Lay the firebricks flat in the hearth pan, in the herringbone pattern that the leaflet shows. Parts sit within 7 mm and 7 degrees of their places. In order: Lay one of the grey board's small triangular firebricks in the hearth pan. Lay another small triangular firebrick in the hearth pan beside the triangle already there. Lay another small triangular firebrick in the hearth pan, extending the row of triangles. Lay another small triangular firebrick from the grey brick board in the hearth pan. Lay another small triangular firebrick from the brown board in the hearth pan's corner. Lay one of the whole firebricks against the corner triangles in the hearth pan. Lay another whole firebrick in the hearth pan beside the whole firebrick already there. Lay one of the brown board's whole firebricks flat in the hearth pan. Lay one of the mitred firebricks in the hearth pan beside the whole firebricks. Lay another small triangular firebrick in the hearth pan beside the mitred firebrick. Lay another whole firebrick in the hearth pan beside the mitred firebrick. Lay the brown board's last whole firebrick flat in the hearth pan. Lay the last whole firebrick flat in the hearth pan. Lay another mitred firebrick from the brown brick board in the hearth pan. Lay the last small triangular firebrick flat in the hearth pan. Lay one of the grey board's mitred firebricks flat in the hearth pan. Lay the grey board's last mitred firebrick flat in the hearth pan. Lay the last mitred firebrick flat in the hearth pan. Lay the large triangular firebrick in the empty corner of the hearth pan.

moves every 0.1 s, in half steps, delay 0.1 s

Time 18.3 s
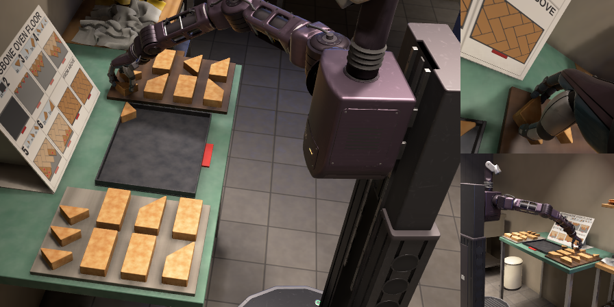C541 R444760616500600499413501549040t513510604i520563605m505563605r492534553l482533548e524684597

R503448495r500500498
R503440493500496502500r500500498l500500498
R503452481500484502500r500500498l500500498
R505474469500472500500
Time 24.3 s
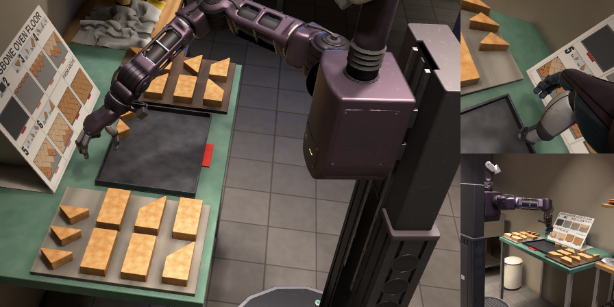C541 R442751527502600496406501466059t512504605i520575605m506575605r492533555l482533550e506678579

R470498363494566501500e442548397
R471500361494568501500e441540373
R471500359496568503500e446528350
R471498359496568503500e457526332
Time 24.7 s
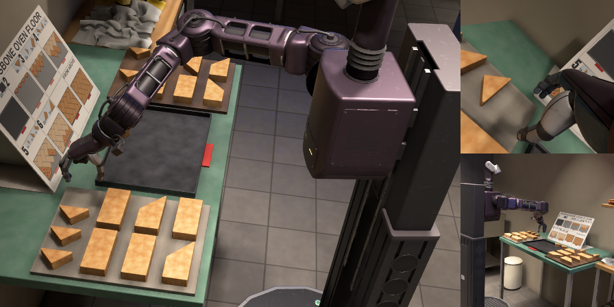C541 R436751501500600493400500507059t512504605i520575605m506575605r492533555l482533550e495685557

R472498367496564503500e475524328
R476500378496558501500
R484500403496546501500
R490498433498534502500
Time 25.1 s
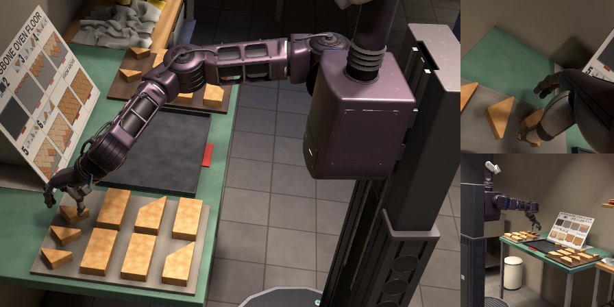C541 R431751478496600491410501543059t512504605i520575605m506575605r492533555l482533550e493689526

R497498466
R500500486500508502500
hold
hold
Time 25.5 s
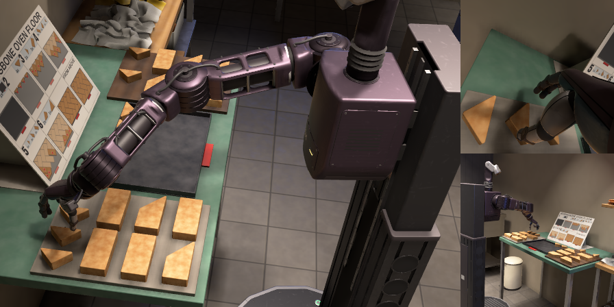C541 R431751474494599491414500550059t512504605i520575605m506575605r492533555l482533550e495691518

hold
R502526500
R500550500500498498500e512540486
R502556498e516548484
R502542500t500506500i500494500m500494500
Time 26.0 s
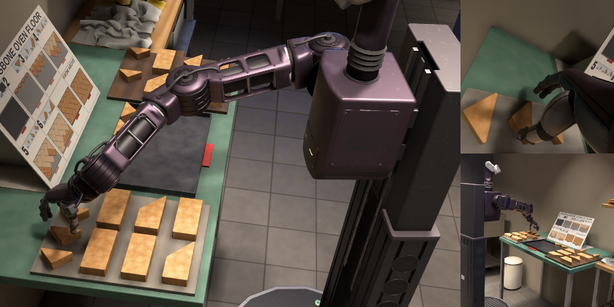C541 R430757474495599491413501550059t512504605i520575605m506575605r492533555l482533550e496696516

R504520499t500512500i500488500m500488500
R502508500t500512500i500489500m500488500
Rt500507500i500490500m500490500
Rt500503499i500500499m500500499
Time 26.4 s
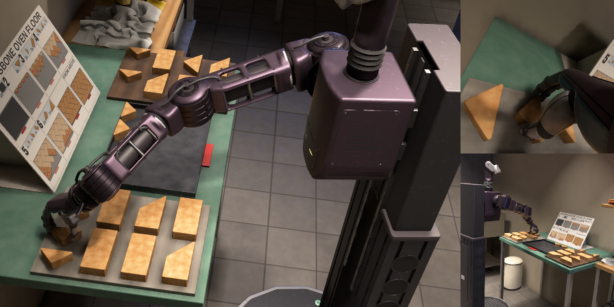C541 R431761474495599491413501550043t512510605i520566606m505566606r492533555l482533550e497698516

Rt501508499i499499499m500499498r500501498l500501498
R502498500t501512498i499498499m500497498r500500497l501500498
R502484500t501511499l501500498
R502466500502500500500t501513498i499494499m500493499r500500498l501500498
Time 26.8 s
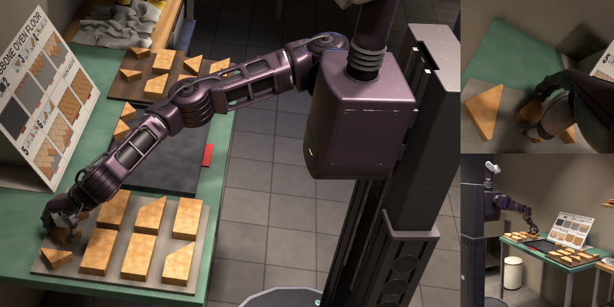C541 R431761474496599491413501550042t513512604i520566605m505567605r492534553l482533548e497698516

R502446502506500497500i499493500r500500498
R503440506509496495500m500493499r500500498l500500498
R507454521511484494500t500512499r500500498l500500498e485462535
R510474543511470494500e482464569
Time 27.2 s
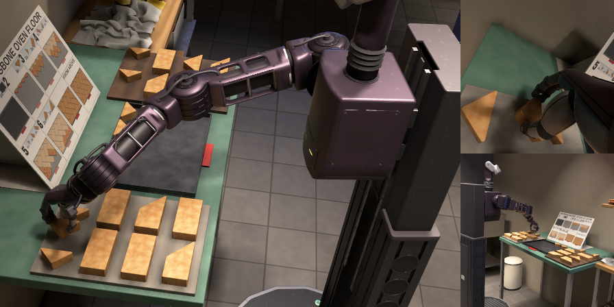C541 R431751475498600496411500547040t513513604i521566606m504566605r492533550l482533546e495692519

R517492572510456497500r500500498l500501498e482470612
R524498592506446497500e493476645
R529500603502440498500
R532498604500438498500r500501499l500501499
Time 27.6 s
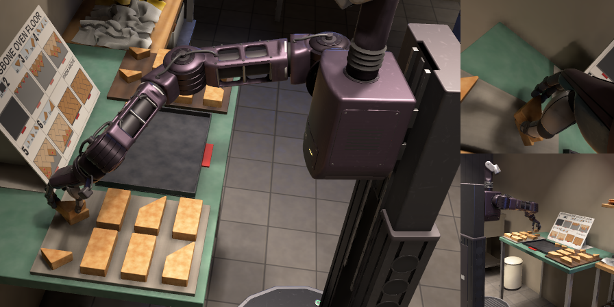C541 R434750488500600500402500521040t513513605i521565606m504566605r492533549l482534544e493687543

R531498603500438498500
R529498603500436500500
R527498601500436500500
R527498603498436500500r499501499
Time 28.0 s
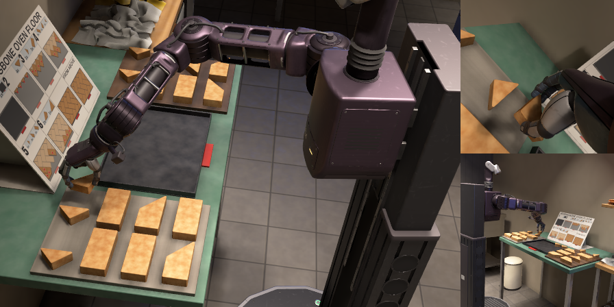C541 R439750508500600500402500481039t513514605i521565606m504566605r492534548l482535543e500685568

R527498603500436498500
R527500603500436498500
R527500603500436500500
R525498601498438500500
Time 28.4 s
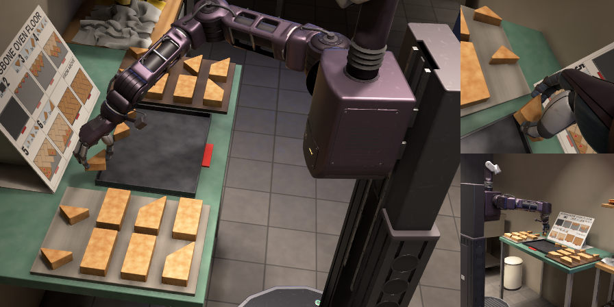C541 R444750527501600501417501444039t513514605i521565606m504566605r491535547l482535543e509682584

R525502597498442500500
R521506586498446500500
R518514564500458502500
R512516543500470502500
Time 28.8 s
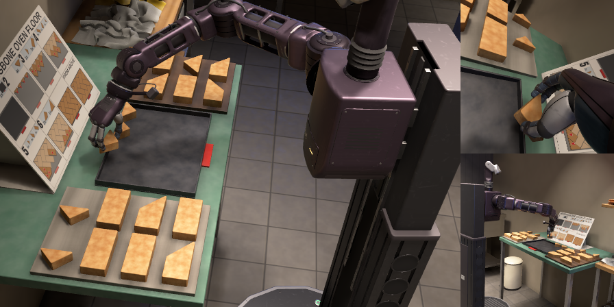C541 R447751545501600500443500418039t513514605i521565606m504566605r491535547l482535543e516687590

R507512519
hold
hold
hold
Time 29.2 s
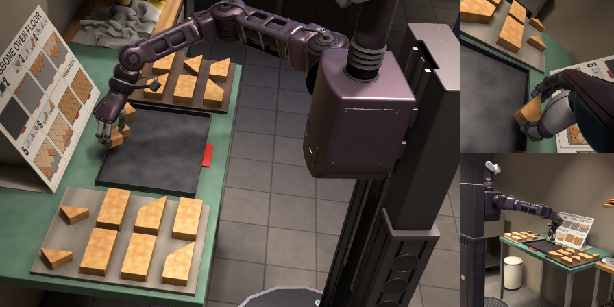C541 R448753549500600500451500413039t513514605i521565606m504566605r491535547l482535543e517689591

R504514499501504494500
R504530499501508490500
R504536499
R502528498500504498500
